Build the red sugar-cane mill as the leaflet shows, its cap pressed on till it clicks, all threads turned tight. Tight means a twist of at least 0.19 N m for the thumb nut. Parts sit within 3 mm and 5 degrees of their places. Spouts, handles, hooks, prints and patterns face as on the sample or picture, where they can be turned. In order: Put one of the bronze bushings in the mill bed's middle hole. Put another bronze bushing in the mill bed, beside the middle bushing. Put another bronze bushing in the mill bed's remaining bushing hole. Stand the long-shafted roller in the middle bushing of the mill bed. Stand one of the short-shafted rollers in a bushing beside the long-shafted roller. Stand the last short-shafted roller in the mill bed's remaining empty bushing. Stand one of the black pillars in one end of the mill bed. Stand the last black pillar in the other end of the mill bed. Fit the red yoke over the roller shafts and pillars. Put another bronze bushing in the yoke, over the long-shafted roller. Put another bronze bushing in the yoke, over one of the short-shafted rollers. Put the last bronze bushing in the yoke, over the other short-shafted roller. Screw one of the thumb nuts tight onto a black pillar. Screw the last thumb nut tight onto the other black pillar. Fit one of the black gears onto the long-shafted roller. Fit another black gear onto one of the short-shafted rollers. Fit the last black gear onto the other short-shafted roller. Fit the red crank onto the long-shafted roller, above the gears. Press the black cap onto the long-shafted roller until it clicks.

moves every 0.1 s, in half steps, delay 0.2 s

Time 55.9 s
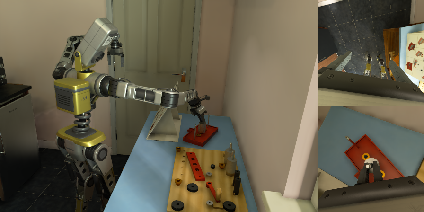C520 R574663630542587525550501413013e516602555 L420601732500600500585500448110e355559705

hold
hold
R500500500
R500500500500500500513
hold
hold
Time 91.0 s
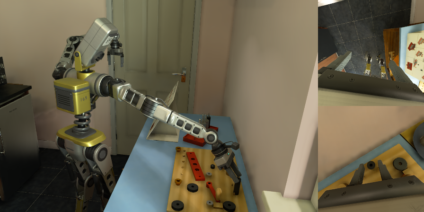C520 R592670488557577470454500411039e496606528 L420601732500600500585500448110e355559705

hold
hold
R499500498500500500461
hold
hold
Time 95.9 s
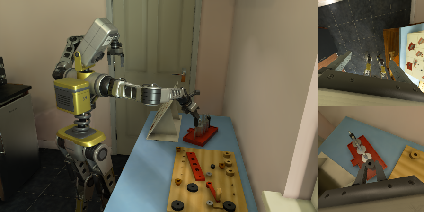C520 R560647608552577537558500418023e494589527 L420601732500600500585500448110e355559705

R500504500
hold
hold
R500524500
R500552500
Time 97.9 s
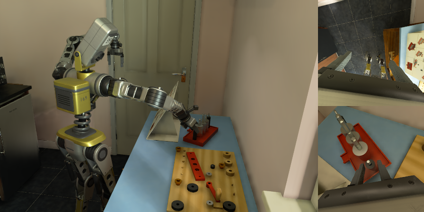C520 R560669608553577537558500419036e500593531 L420601732500600500585500448110e355559705

R500472500
R500448492498498501500
R497442468491486505500
R494452441484474509523e460460474
R495472431482470509500e463470477
R497496430480468510500e472484483
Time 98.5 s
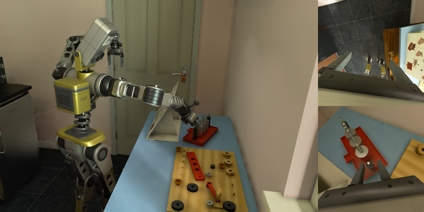C520 R559659603548580537563497423036e493587527 L420601732500600500585500448110e355559705

R498516432480468510500
R497528430480468510500
R497532428480468510500
R496534426480468510500
R494534427480468510500
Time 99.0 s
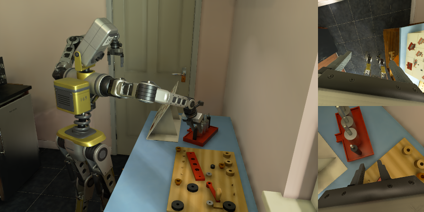C520 R559661583530590532583491445059e489585524 L420601732500600500585500448110e355559705

R492534427479468508500
R489532428479468508500e502508499
R486532427480468510500e502510499
R486532427478468510500e507510502
R487532429477470508500
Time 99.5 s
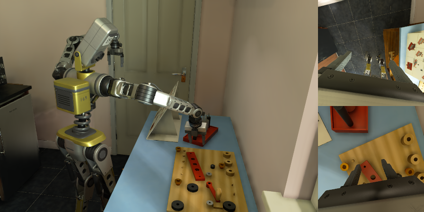C520 R556670563514597521596492474059e489587524 L420601732500600500585500448110e355559705

R485530431479470508500
R486528433480470510500
R490524442483476507500
R493520452489482505500
R495512472493490504500
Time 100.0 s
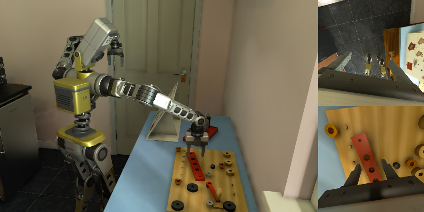C520 R553678544502600505600498504059e491588525 L420601732500600500585500448110e355559705

R498504492
hold
hold
R502512501501502498500
R502526501
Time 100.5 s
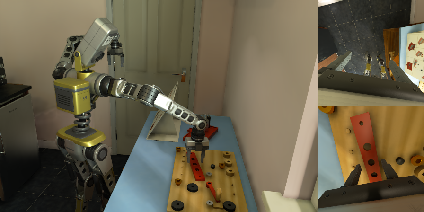C520 R552680539499600500599501510059e492588525 L420601732500600500585500448110e355559705

R501530502
R500524500
R499514498
hold
hold
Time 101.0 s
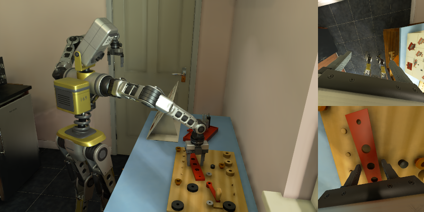C520 R552686539500600501600500509059e494590527 L420601732500600500585500448110e355559705

R500500500498500501460
R500500500498500501460
R500500500500500500460
R500500500499500498490
R500500500500500500490
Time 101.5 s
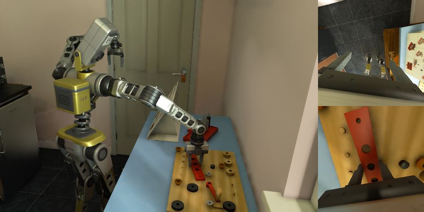C520 R552687539500600500600500509044e494590527 L420601732500600500585500448110e355559705

R500500500500500500490
hold
hold
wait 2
R504480513500504500500
R506458529500506500500
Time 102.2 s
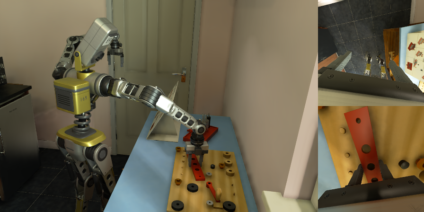C520 R552687539501600500600499509044e494590527 L420601732500600500585500448110e355559705

R511438549500510500500e495492497
R516428564500514500500
R518426572502514499500
R516428572500514500500
R516430574500516500500
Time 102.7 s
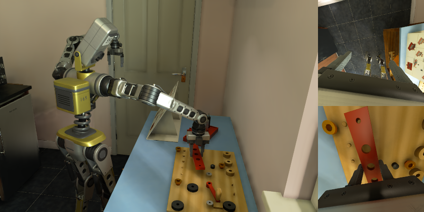C520 R555672551501600500600499500044e494587527 L420601732500600500585500448110e355559705

R517432578500518500500
R520436580502516499500
R521442583502514499500
R522452587500516500500
R522462594500518500500
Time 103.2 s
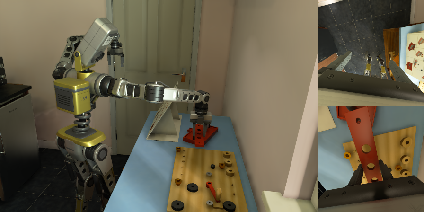C520 R560654572501600500599499485044e501589534 L420601732500600500585500448110e355559705

R522466596500520500500
R522468596502520499500
R523468597502520499500
R525468597499518498500
R523470597499518498500e539524595
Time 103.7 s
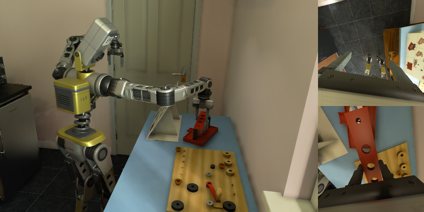C520 R566644598500600500594500467044e515599552 L420601732500600500585500448110e355559705

R522478596502520499500e529514598
R523502591502518499500e520516596
R518534582500516500500e513516584
R513554556499510498500
R507558527499506498500
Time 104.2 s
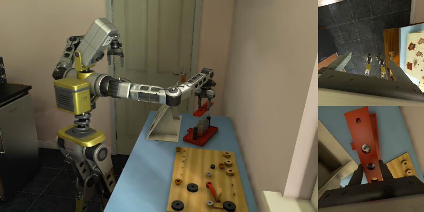C520 R572641624500600501587500451044e522605578 L420601732500600500585500448110e355559705

R504556505
R500548500
R499528498
hold
hold
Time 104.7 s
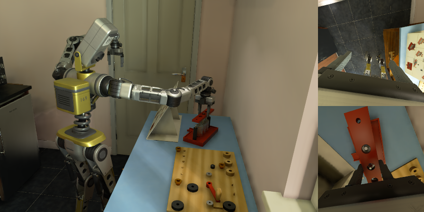C520 R574655630501600500585499447044e521609580 L420601732500600500585500448110e355559705

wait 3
R498500501
R498504501500498500500
R498508501
R498510501
R498510501
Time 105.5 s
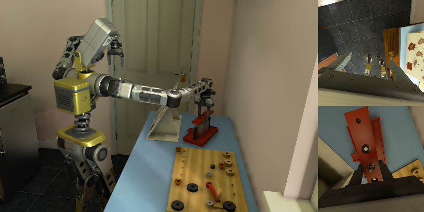C520 R573656630501600500585499448044e521610580 L420601732500600500585500448110e355559705

R500508500
R500508500
R500510500
R500510500
R500508500
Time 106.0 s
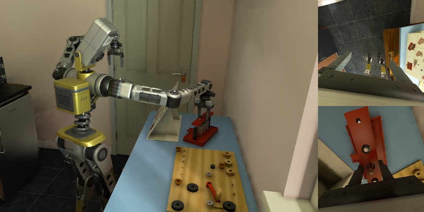C520 R573660630501600500585499448044e521611580 L420601732500600500585500448110e355559705

R500508500
R500512500
R500518500
R500500500
hold
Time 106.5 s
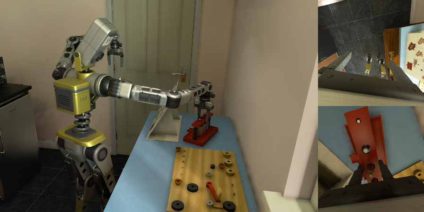C520 R573661630501600500585499448044e521611580 L420601732500600500585500448110e355559705

hold
hold
hold
hold
R497500497
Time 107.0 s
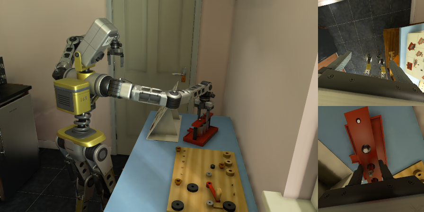C520 R573661630501600500585499448044e521611580 L420601732500600500585500448110e355559705

R496502495
R500502500
R503498503
R502498501
R501498498
R498500499
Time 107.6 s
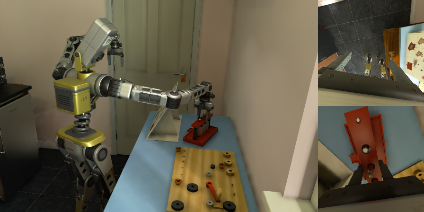C520 R573661630500600500585500448044e521611580 L420601732500600500585500448110e355559705

R494500500
R496500501
R500502500
R502506499
R500508500
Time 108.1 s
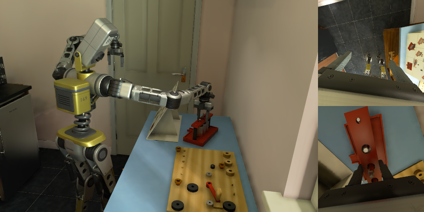C520 R573662630501600500585499448044e521611579 L420601732500600500585500448110e355559705

R501510502
R501508502
R500504500
hold
hold
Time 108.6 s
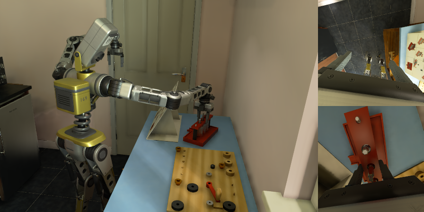C520 R573664630501600500585499448044e521612579 L420601732500600500585500448110e355559705

hold
R499502498500500500513
hold
hold
hold
R498496499
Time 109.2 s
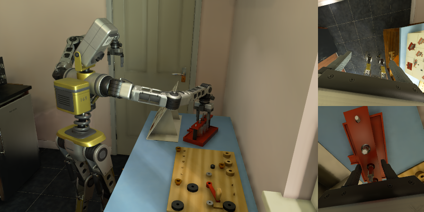C520 R573664629500600500585500448057e521612579 L420601732500600500585500448110e355559705

R493480489
R487464475500502500500
R474460445500506500500
R461468417500510500500
R455476404500512500500
R455482403501512502489
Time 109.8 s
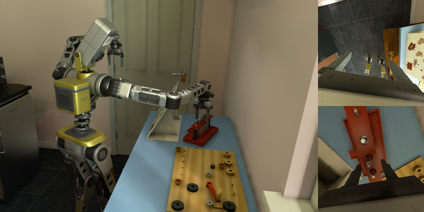C520 R569657621501600500584499445057e519607564 L420601733500600500585500448110e355559705

R458492402501518502500
R462502399501526502500
R464512400501530502500
R467520401500530500500e444446439
R469526401500530500500e444456447
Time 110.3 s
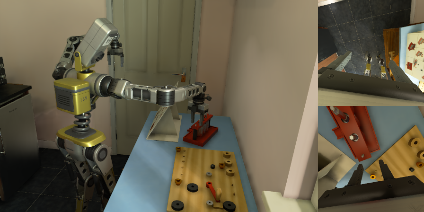C520 R557655594501600500573500431046e506590539 L420601732500600500585500448110e355559705

R471526400501532502500
R470526398501532502500
R469526401500530500500
R471526400500530500500
R471526400500530500500e453486473
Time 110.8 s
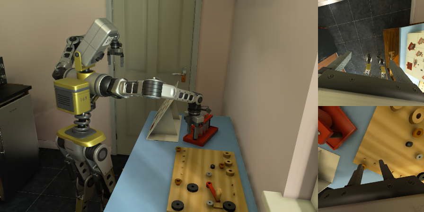C520 R549662566500600501549500413046e491579528 L420601732500600500585500448110e355559705

R471526400498530501500e456492475
R469526401498530501500e461494480
R469526401500532500500e464496481
R471526400500532500500e466502482
R471526400500530500500e470508483
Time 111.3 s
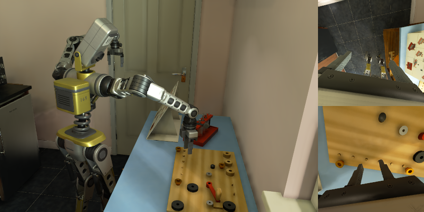C520 R540669539501600500522500402046e479577521 L420601732500600500585500448110e355559705

R469524401500530500500e472514483
R469524401500530500500e475518484
R470522405498528501500e477522485
R474516422498522501500
R481512445500516500500
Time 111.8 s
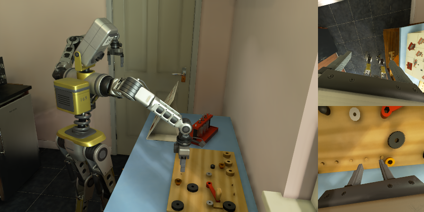C520 R532676511500600501493501400046e472581517 L420601732500600500585500448110e355559705

R490508470
hold
hold
hold
hold
